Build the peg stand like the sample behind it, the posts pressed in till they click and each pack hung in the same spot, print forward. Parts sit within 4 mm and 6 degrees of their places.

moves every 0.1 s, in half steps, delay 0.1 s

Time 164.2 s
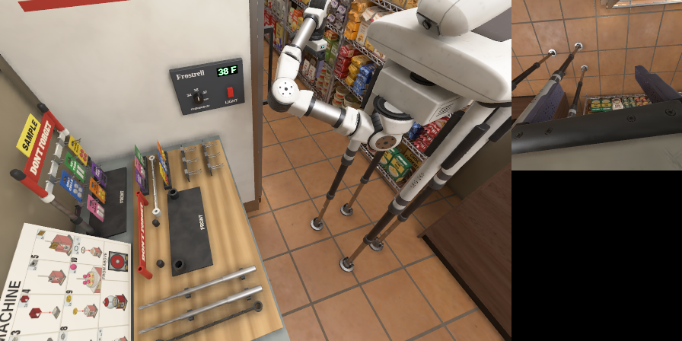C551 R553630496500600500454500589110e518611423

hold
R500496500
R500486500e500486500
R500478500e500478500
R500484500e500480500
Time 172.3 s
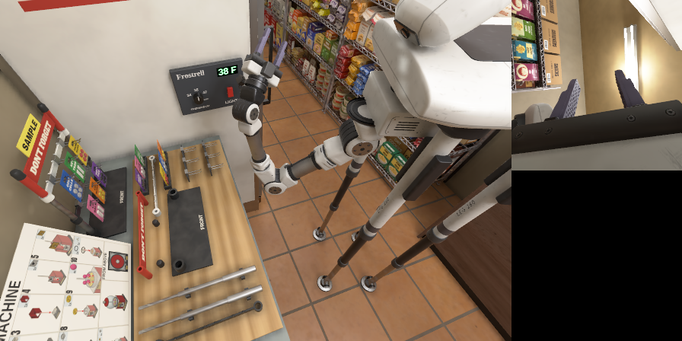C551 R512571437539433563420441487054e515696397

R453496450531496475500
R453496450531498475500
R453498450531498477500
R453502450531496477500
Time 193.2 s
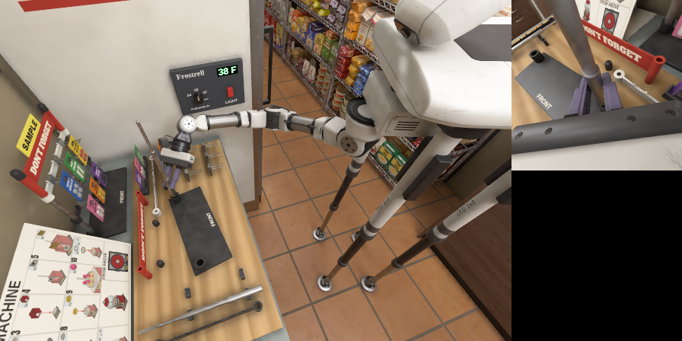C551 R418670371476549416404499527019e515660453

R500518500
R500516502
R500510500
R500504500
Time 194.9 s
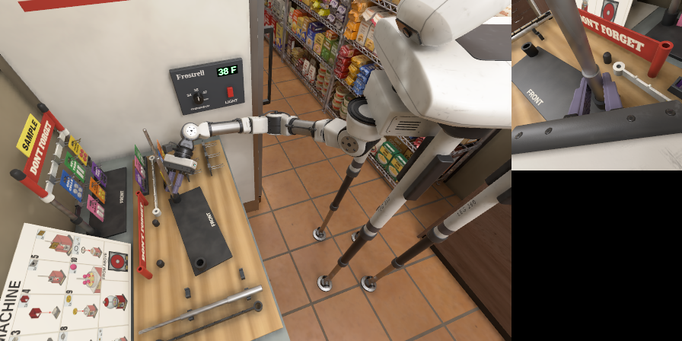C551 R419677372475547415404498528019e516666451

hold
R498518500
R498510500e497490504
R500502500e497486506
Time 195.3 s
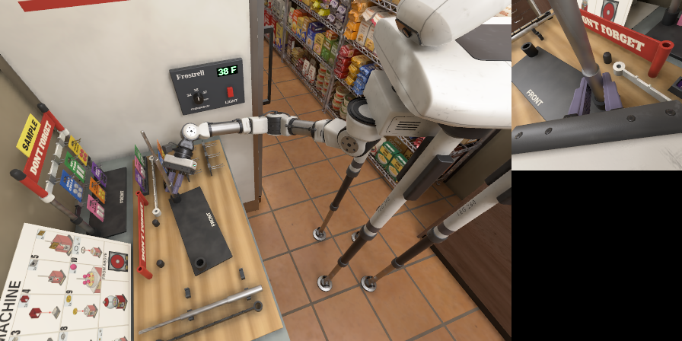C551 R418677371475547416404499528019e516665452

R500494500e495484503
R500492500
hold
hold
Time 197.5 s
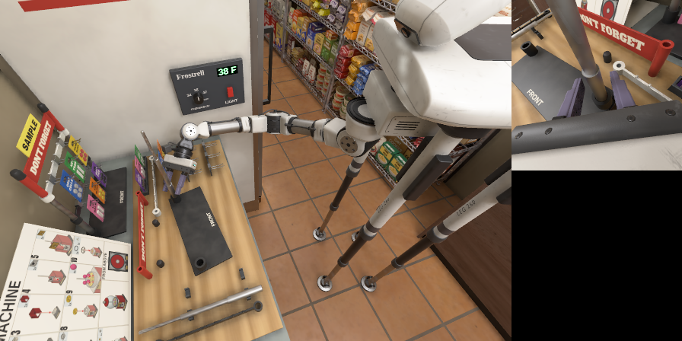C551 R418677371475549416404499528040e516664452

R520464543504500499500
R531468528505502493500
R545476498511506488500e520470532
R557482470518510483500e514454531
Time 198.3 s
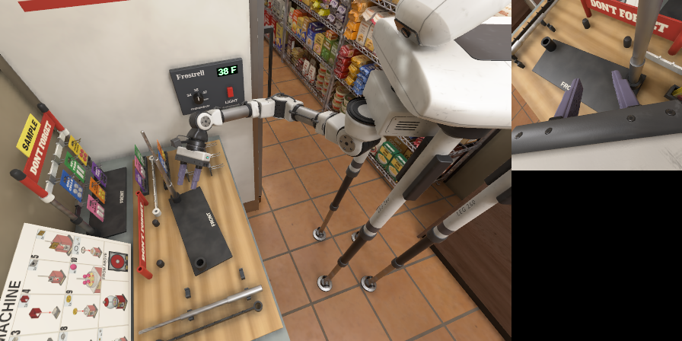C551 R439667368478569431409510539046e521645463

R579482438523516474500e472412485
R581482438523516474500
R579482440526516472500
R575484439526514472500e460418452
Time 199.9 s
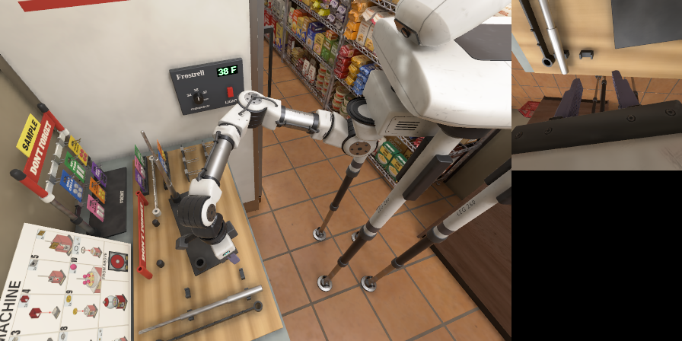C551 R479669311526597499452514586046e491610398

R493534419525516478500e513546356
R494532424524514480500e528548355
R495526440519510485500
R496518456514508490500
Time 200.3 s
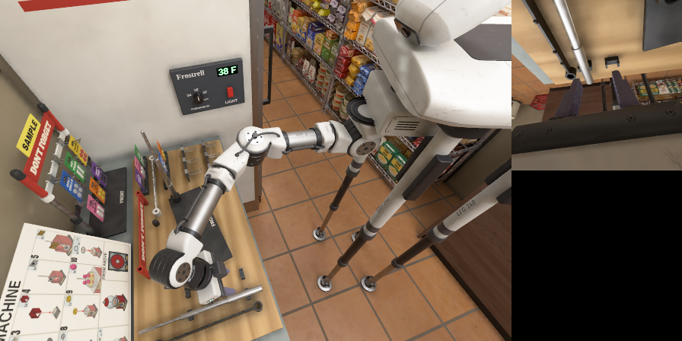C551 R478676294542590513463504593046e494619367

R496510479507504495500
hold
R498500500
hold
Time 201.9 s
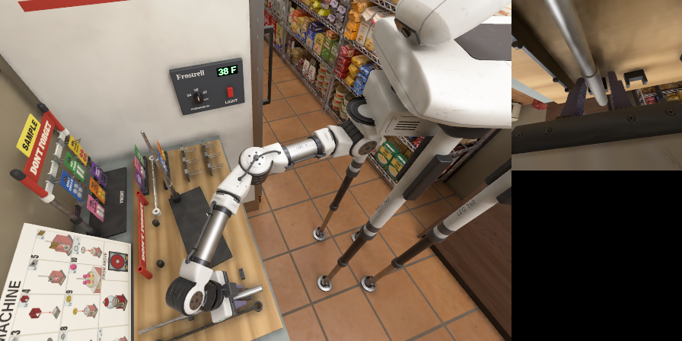C551 R485693291547587517467499594034e495629362

R500500498500500500466
hold
R500500500
hold
hold
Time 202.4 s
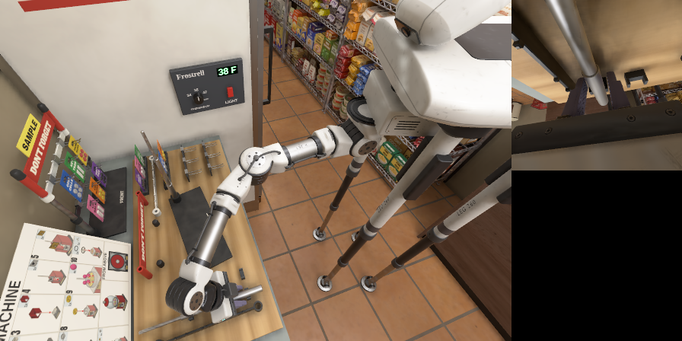C551 R485693291547587517467499594024e495629362

hold
hold
hold
R500476502
R498454502
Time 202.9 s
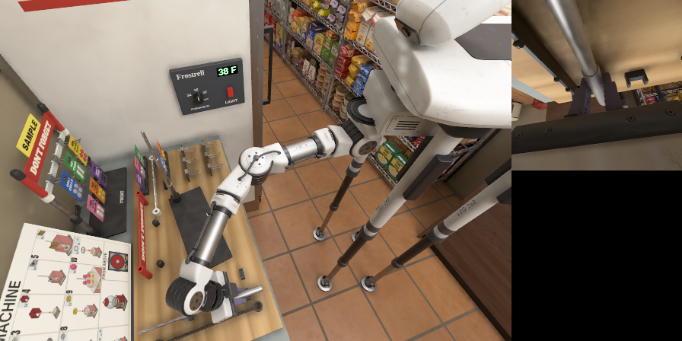C551 R486693291547586517467500594019e495629362

R495444503497498506500
R495450507492498509500
R487466514489496514500e491458545
R482484521486494522500
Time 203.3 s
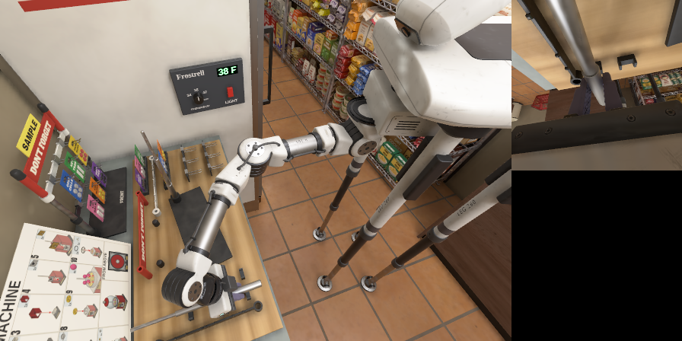C551 R484682292543589514466501594019e494624366

R477492526483490527500
R474492528478490528500
R474492528478490528500
R474492528478490530500
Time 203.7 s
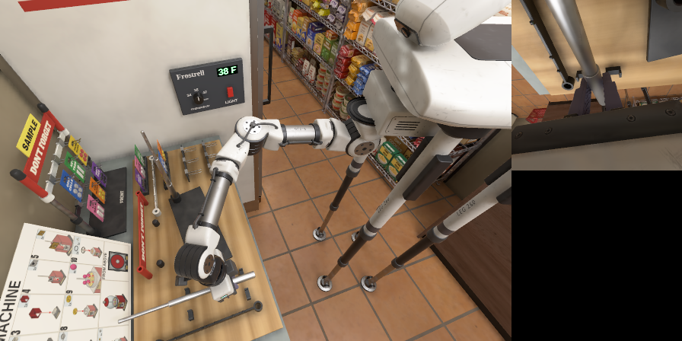C551 R479681299521598502457507590019e491614384

R474490528480490531500
R474490528480490529500
R472488527478490530500e508472575
R474488528478490530500
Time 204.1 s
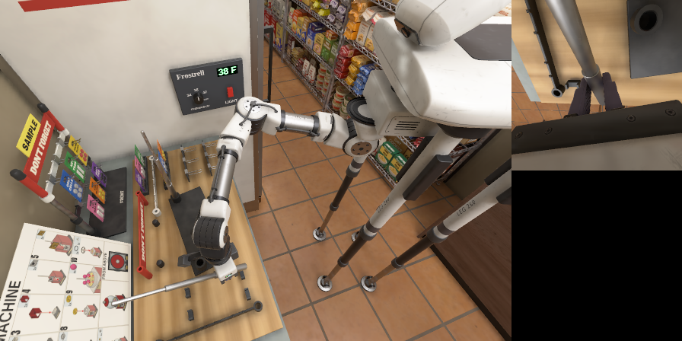C551 R473679304499599487449511585019e492609400

R474488528478490530500
R475488526478490528500
R474486528480490529500
R474486528480490531500
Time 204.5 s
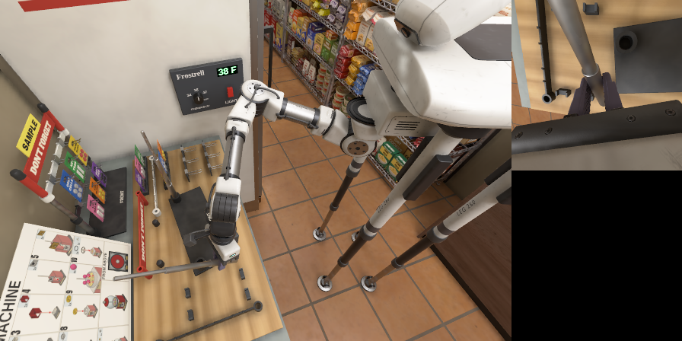C551 R468677309481594473441512580019e494607412

R476486528478490530500
R476484528478490530500e524498568
R476484528478490530500
R477484526480490531500
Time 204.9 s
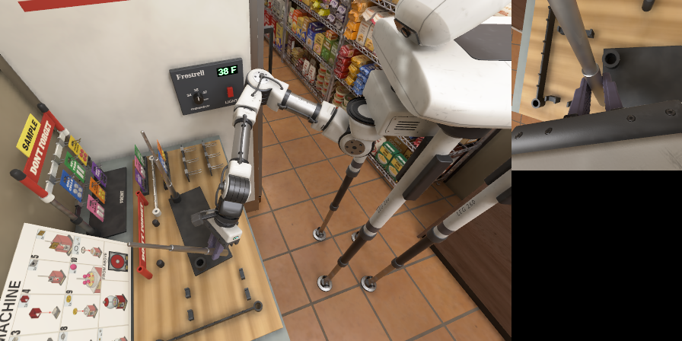C551 R463673315464582456432509573019e498606426

R479484526480490529500
R479484526478490528500
R479484526478490528500
R481484525480490529500
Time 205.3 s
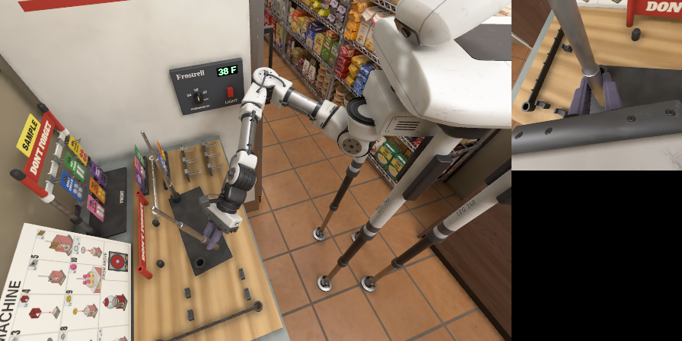C551 R458670321450562440425504566019e504615444

R484486521485492524500
R489490514489496516500e517536530
R495494507e509516516
Re502506502
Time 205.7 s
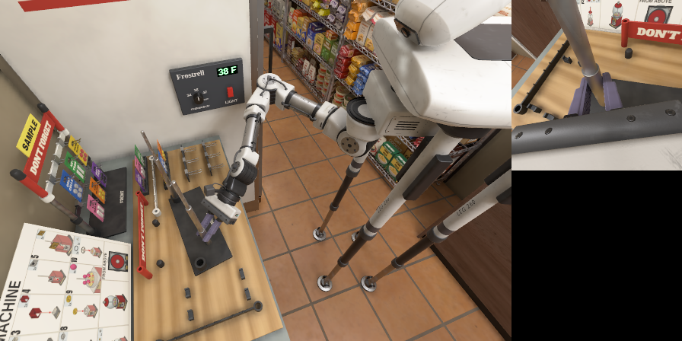C551 R456667325446550433422500563019e508623451

R500500500500500500500
hold
R498500498
R492498478
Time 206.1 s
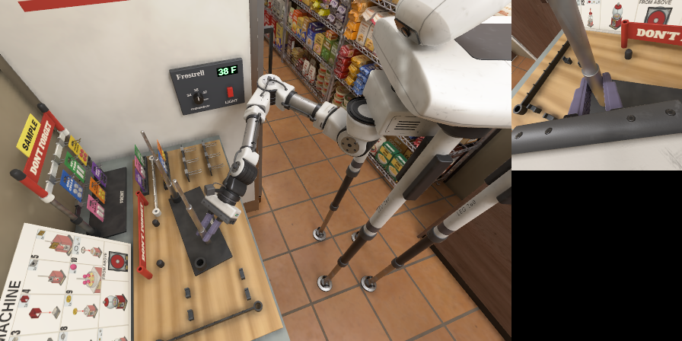C551 R456667325446550433422500563019e508624451

R486498459500500502500
R482498444e466510453
R483500442498500502500e467514449
R486506457e475514459
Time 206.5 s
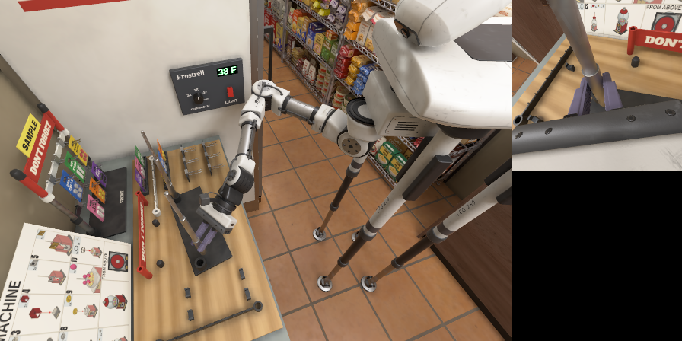C551 R452667315445550432422500563019e503626444

R491512474
R496518489
R501522496
R500522500
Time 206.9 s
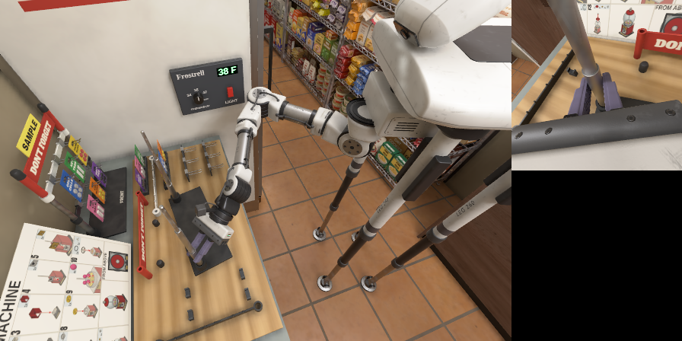C551 R451671310445549432422500563019e499630438

R500520502
R502512502
hold
R500500500
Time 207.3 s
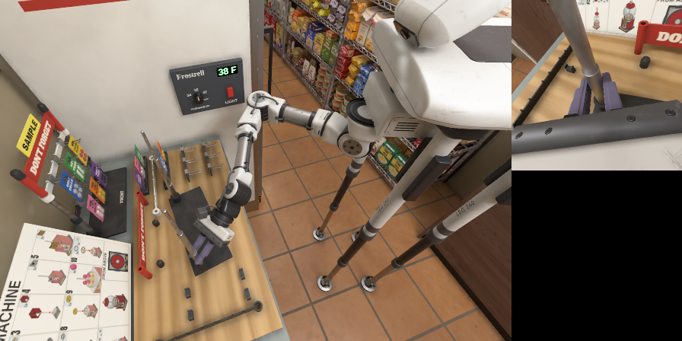C551 R451674310445549432422500563019e499633438

hold
R500500500
R500508500
R500516500
R500522500
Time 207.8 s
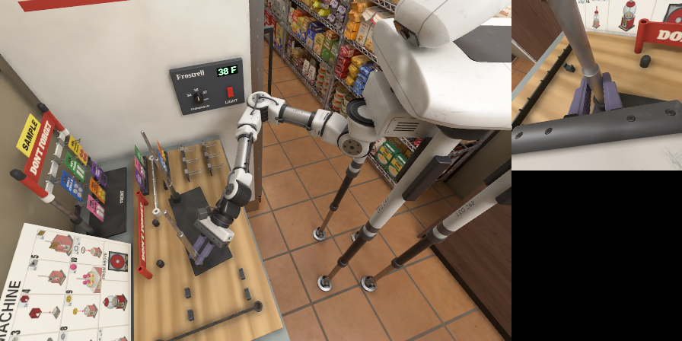C551 R451675310445549432422500563019e499634438

R500522502
R500522502e502518500
R500530500e500516498
R498530500502502498500e498506498
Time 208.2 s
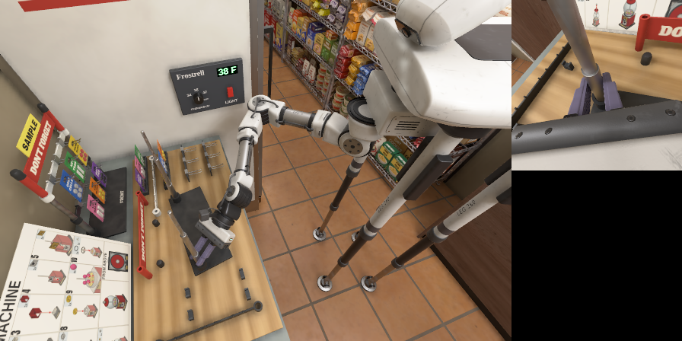C551 R451677310445547431422500563019e500638438

Re498508498
hold
hold
R498520500
R498512500
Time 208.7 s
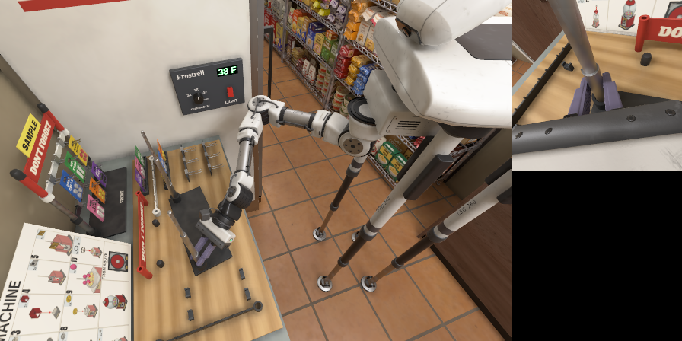C551 R451677310444546431422499563019e500638439

R498504500
R498496500
hold
hold
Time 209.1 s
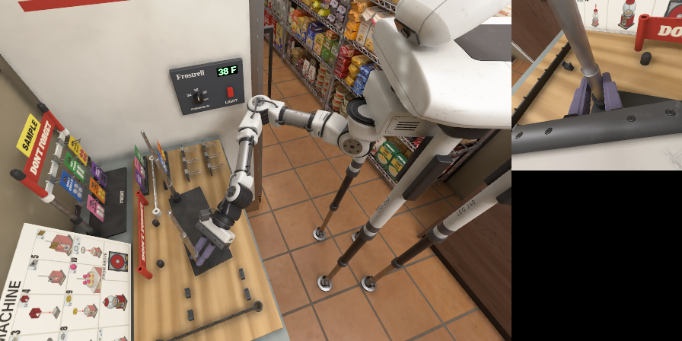C551 R451677310444547432423500563019e500637438

R500498500500500500500
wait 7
R500498500500500500521
R500500500
hold
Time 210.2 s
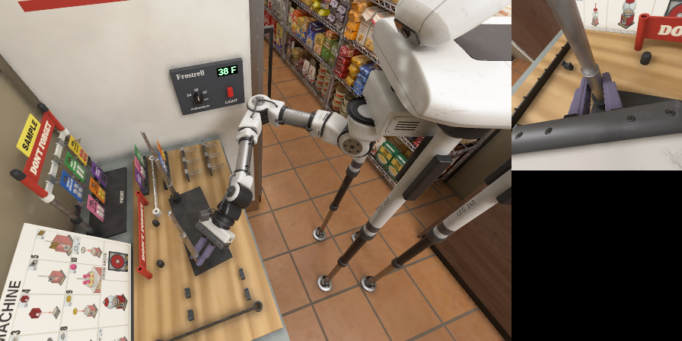C551 R451677310444548432423500563019e500637438

hold
hold
hold
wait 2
R511488514
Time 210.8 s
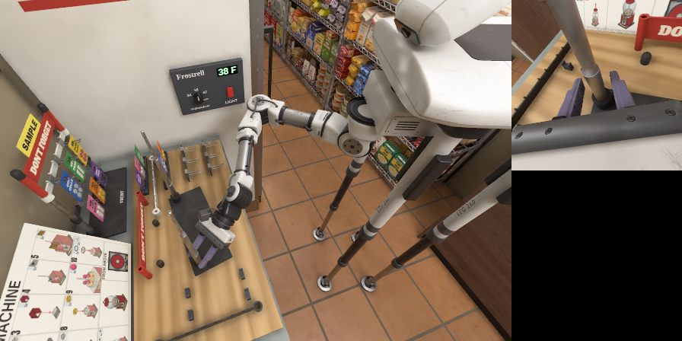C551 R451677310444548432423500563040e499637438

R525474529502500498506
R533468529
R537468517505504497500
R537474487508510491500e486462475
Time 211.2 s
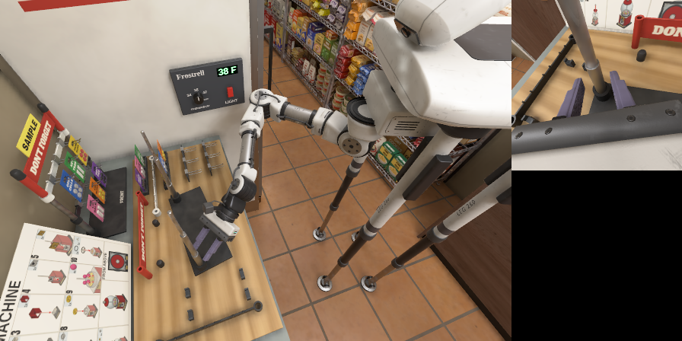C551 R456672315444549433423499564042e502631443

R535478454511514488500e466456434
R530484428513520484500e452460399
R524490417516524481500e452460371
R513496413517524477500e461464364
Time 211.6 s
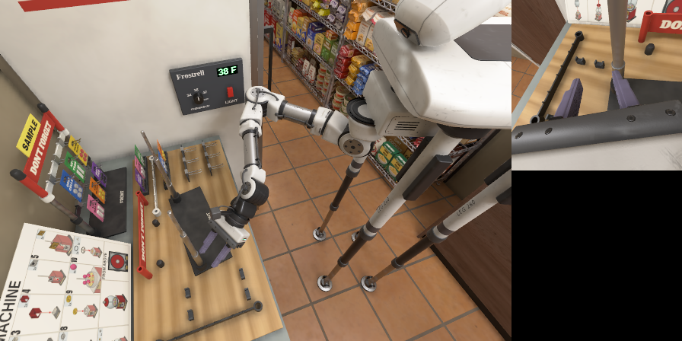C551 R462668307443558442430501571046e496625431

R502502417517524477500e473476364
R491510421517524477500e484486373
R480516425515522476500e493494378
R467524426515522476500e500506382
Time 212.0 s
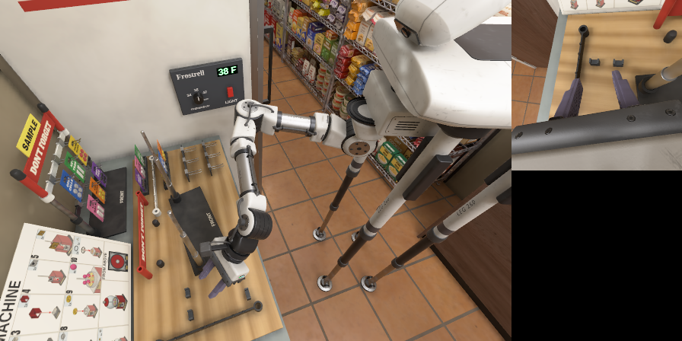C551 R463669287446576463446502584046e489619396

R458528431515522476500e507516379
R452532434515522476500e516520385
R448534441512520478500e522524384
R456528455509516483500e524522405
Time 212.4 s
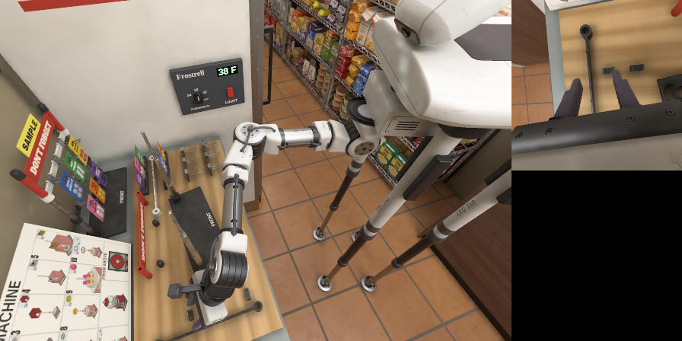C551 R455674274455587479459501591046e491622376

R467520469506510489500
R481512484503506494500
R491504496500502498500
hold
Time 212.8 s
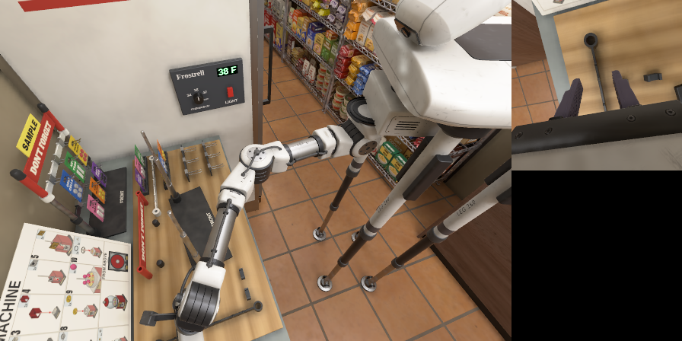C551 R448679266463592488467500594046e496626360

hold
R494516497500500502478
R487532495
R481544494
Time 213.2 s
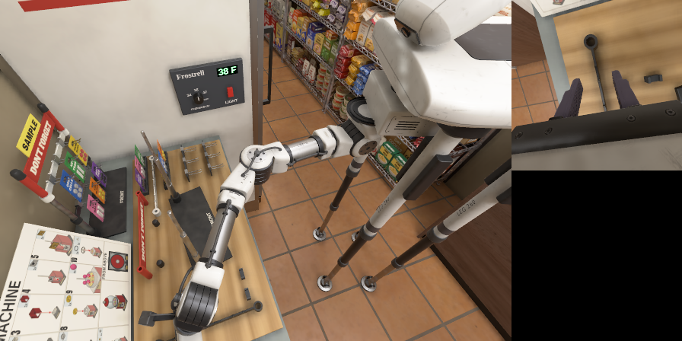C551 R447680266463592487467500594046e496626360

R481546494
R485540495
R486534497
R489526496
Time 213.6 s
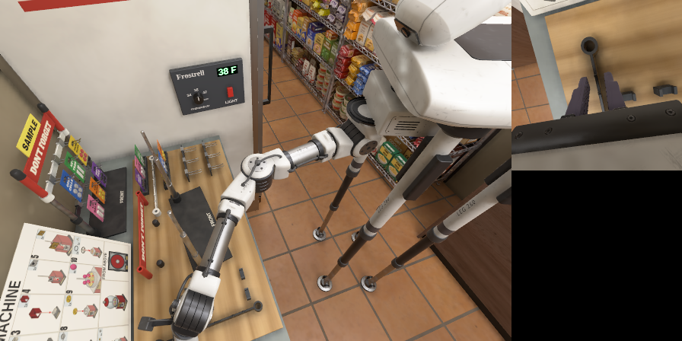C551 R443690265463592487467500594024e497632357

R493522497
R496512497
R498504500
hold
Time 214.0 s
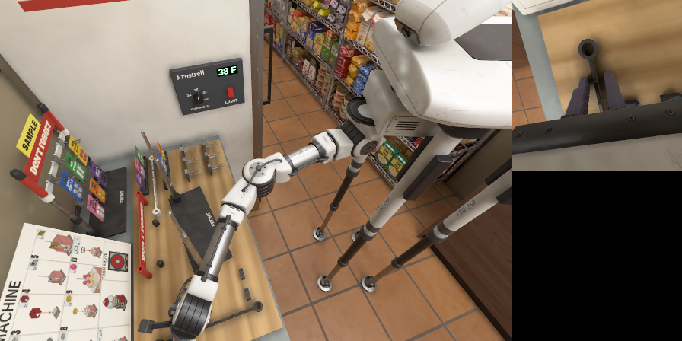C551 R442694265463592487467500594024e498635356

R500500502500500500476
hold
hold
hold
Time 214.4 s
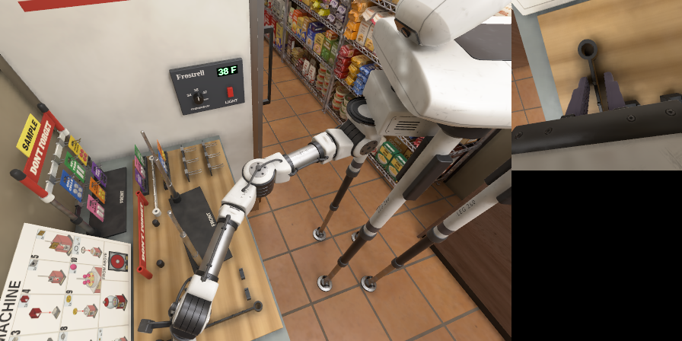C551 R441694265463592487467500594024e498635356

hold
hold
hold
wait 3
R500478500
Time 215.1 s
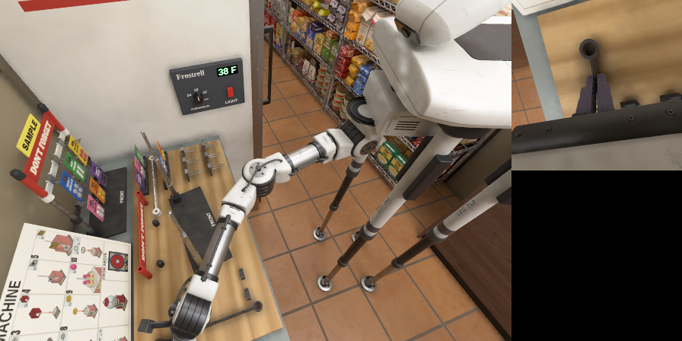C551 R441694265463592487467500594004e498635356

R500454500500498500500
R509434508500492498500e493458515
R517426518501486496500e486452532
R529430530501478496500
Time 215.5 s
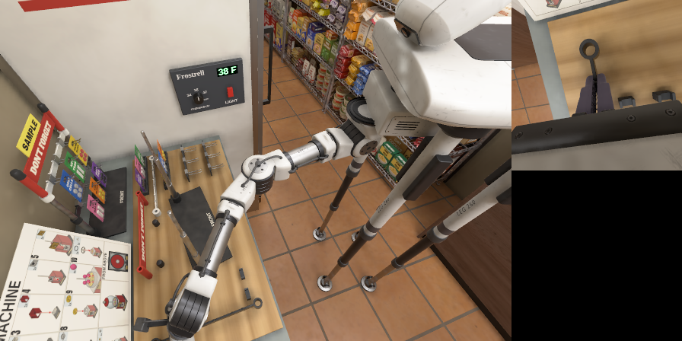C551 R442686265463592486464500593004e497630358

R537438540501470496500
R542442545503466496500
R544440545503464494500
R546438546503462494500e489472569
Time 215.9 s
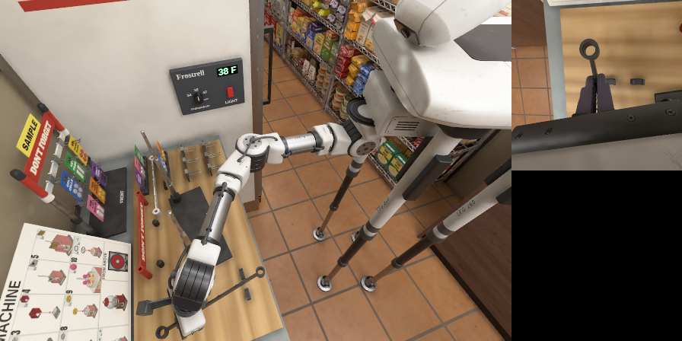C551 R449672273468593480446500584004e492623372

R546438548503462494500e493468568
R548438548503462494500
R548438548503464494500
R545440549501464494500
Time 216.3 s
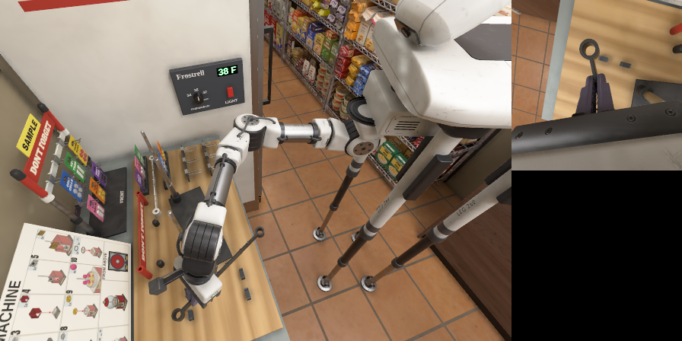C551 R459659283477594474425500566004e490617386

R545440551501462494500
R542438555502462492500e504482552
R542438559503464493500
R539440564504464491500
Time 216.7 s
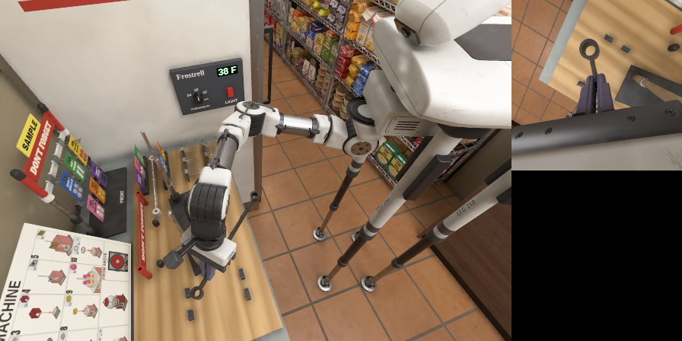C551 R470644296490595470409503540004e491612401

R535442572502464488500
R530444579503464486500e507496550
R522446586503464486500e509496551
R510446587501466486500e510492545
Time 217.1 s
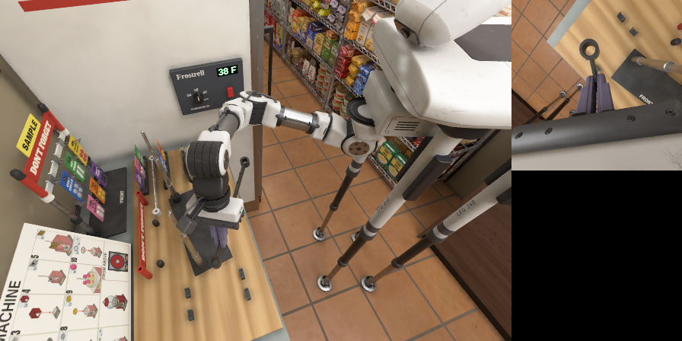C551 R477632312505596471402509515004e492611411

R496448585501466486500e516478544
R475444566498466491500e514466523
R455438542494466497500e514456501
R438436517491466502500e508456471
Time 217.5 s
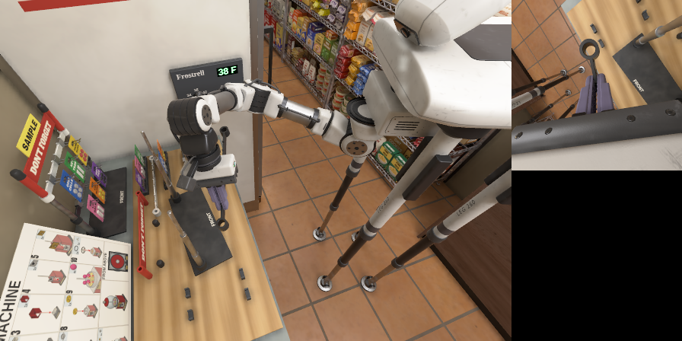C551 R475620328519594473402517490004e495605417

R427436498488466508500e500464445
R419438485488468512500e500472427
R417442474487472514500e505468411
R426452472487476514500
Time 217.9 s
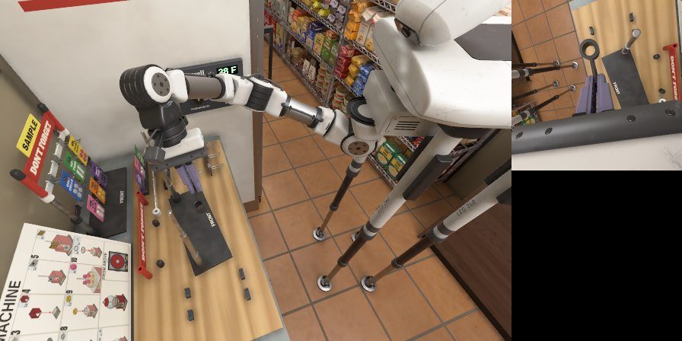C551 R461608328522593471406511467004e495600407

R442464475489482512500
R461488482494490509500
R476510489497494506500
R489514496
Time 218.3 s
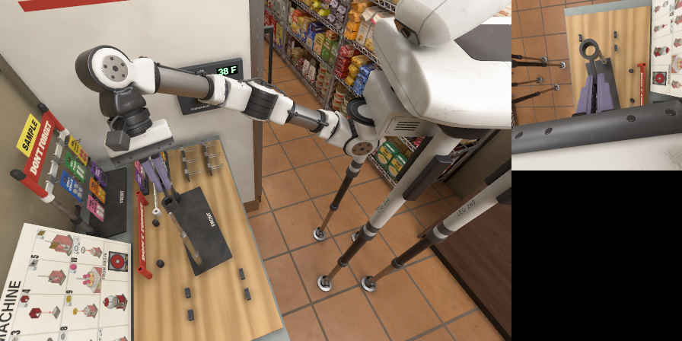C551 R449600323520592467412502453004e497594390

R496506497500500502500
hold
hold
R500520500
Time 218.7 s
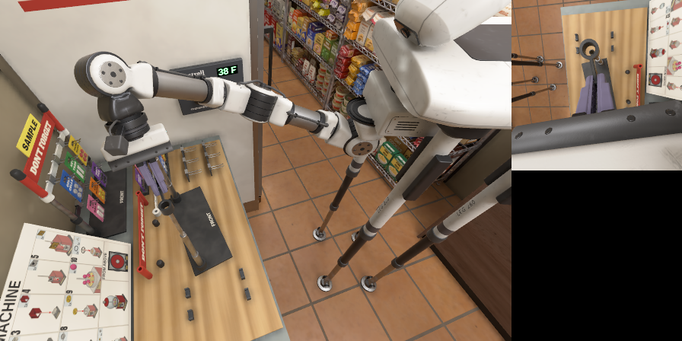C551 R447602322518592466412500452004e496595390

R500540500
R498556502
R498566500e485538536
R500580500e486546542
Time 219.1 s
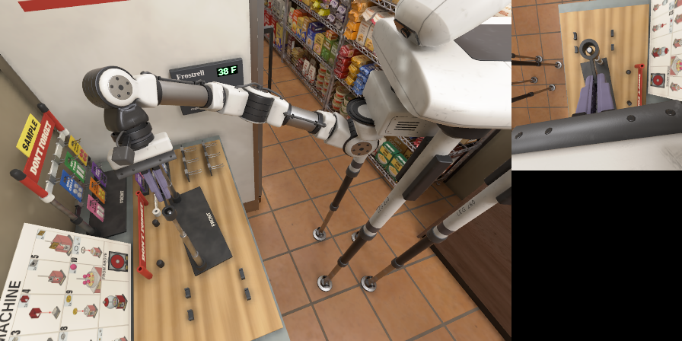C551 R447609322518592466412500452004e494600395

R502588500e486550542
R500578502
R500556502
R500528500
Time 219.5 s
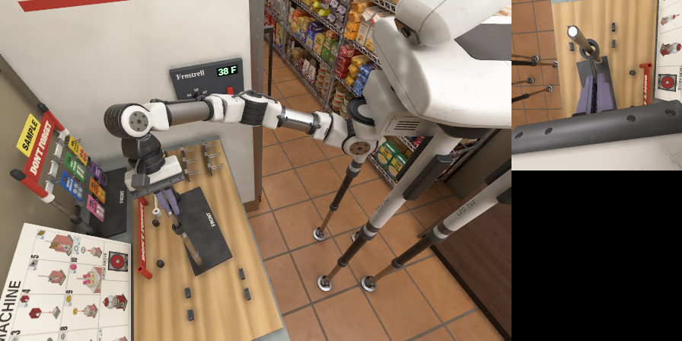C551 R447627322518592466412500452004e491611403

hold
hold
hold
R500502500
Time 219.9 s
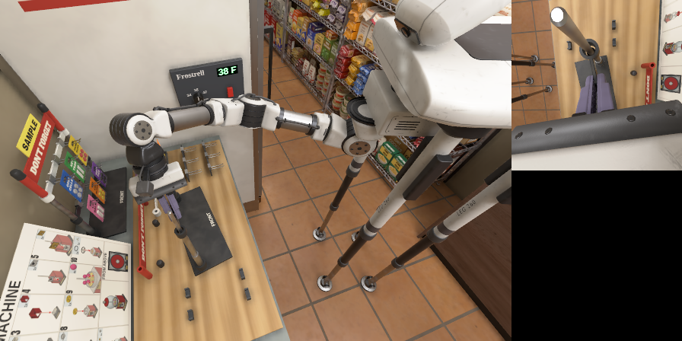C551 R447630322518592466412500452004e491613404

R502506500
R502510500
R500512502
R498512502
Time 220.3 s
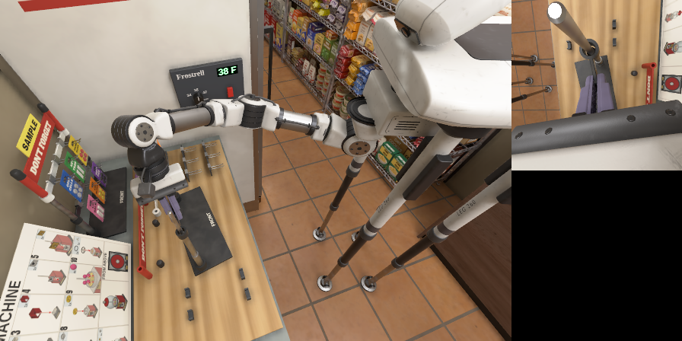C551 R447632322518592466412500452004e491614405

R500510500
R500508500
hold
hold
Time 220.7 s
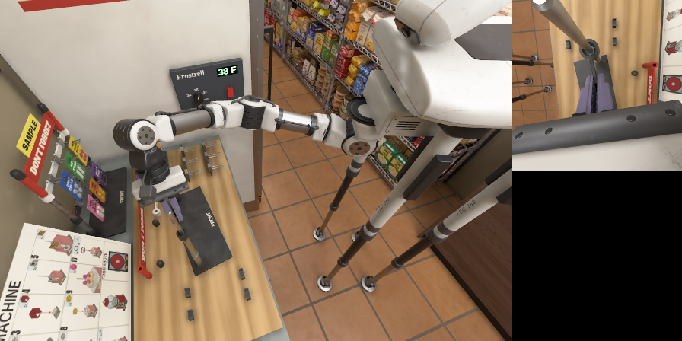C551 R447634322518592466412500452004e491615405

hold
R502522500
R500548500e499524516
R498570500e498534520
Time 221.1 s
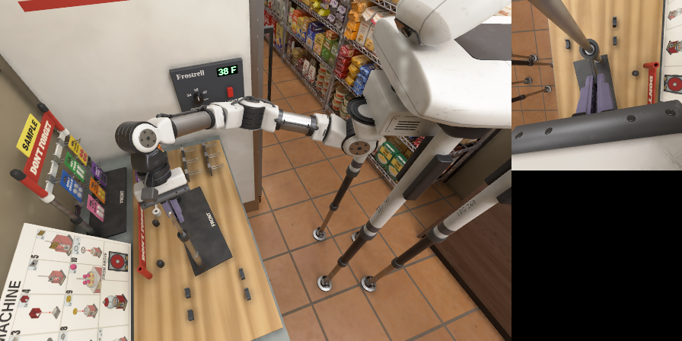C551 R447639322518592466412500452004e490618407

R500578500e498542520
R500582500e499544518
R500580502e498544512
R500568500e500540510
